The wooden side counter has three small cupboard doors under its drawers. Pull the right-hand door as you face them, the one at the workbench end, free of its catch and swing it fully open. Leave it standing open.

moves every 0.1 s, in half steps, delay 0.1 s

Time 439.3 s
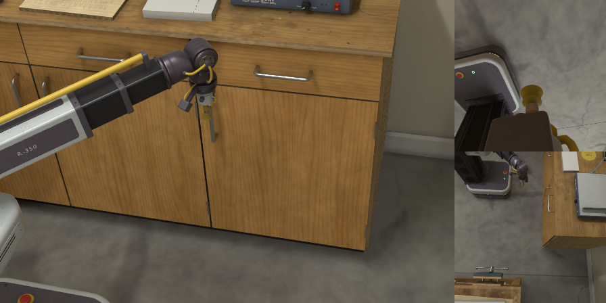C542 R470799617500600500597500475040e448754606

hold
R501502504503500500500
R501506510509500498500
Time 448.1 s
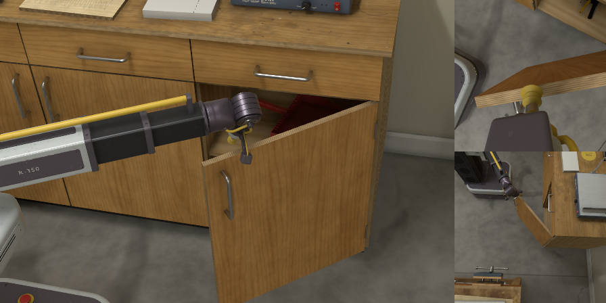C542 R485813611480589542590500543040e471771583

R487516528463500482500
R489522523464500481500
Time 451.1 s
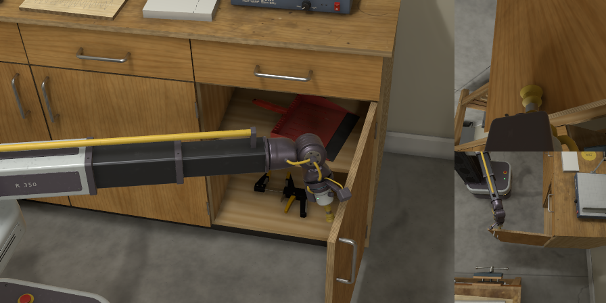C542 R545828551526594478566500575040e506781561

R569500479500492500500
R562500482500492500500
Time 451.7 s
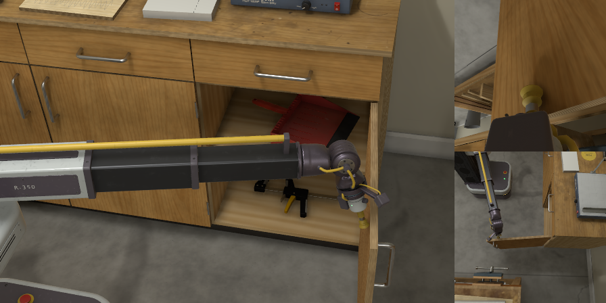C542 R563828546527594480559500581040e524781554

R530500495500496500500
R521500497
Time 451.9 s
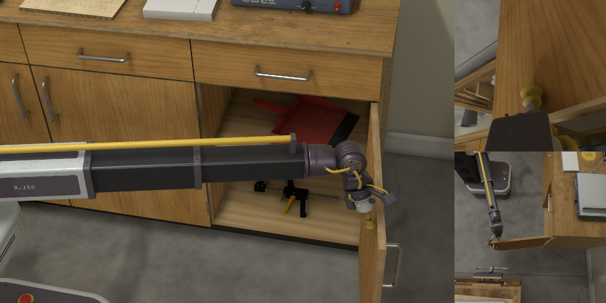C542 R567828545528594480558500582040e528781554

R516500497
hold
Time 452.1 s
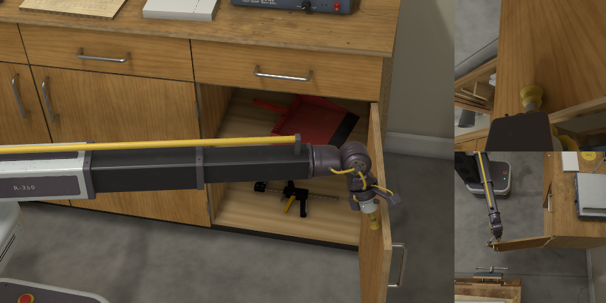C542 R569828545528594480557500582040e530781553

hold
hold
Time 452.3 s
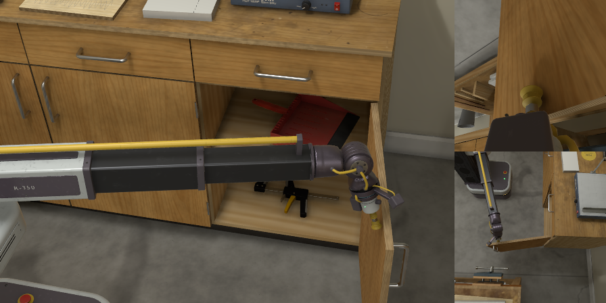C542 R569828544528594480557500582040e531781553

R489496502
R473494503
R447484504
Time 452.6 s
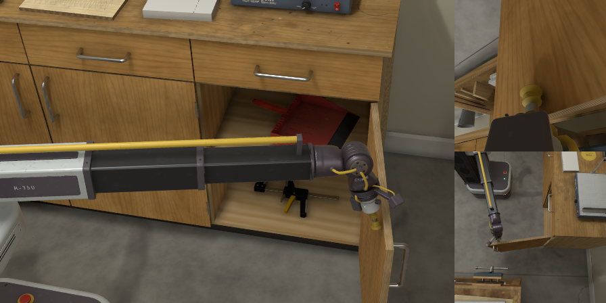C542 R569828544528594480557500582040e530781553

R426476504
R412462506
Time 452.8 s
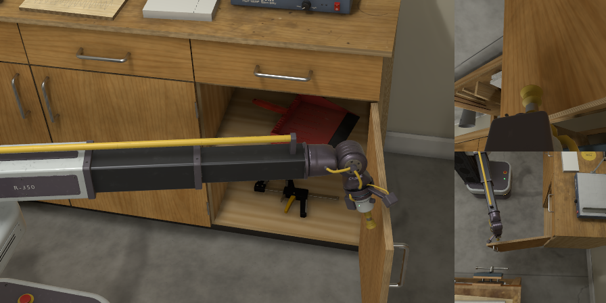C542 R565827545528594480557500582040e526780553

R409452506
R419448505
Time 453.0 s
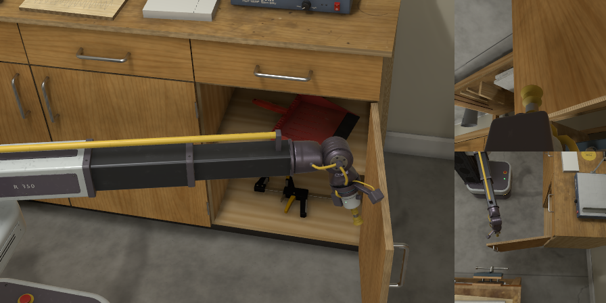C542 R556823546528594480557500582040e518777554

R433450503
R454462503
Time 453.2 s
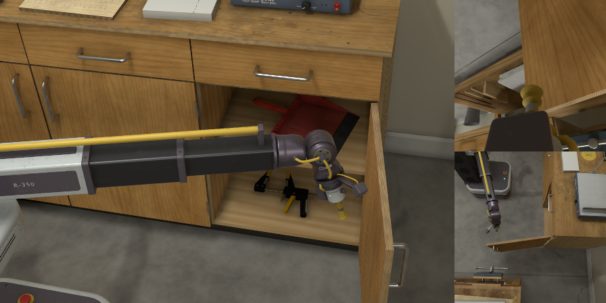C542 R548818546528594480557500582040e509773554

R470476502
R486488502
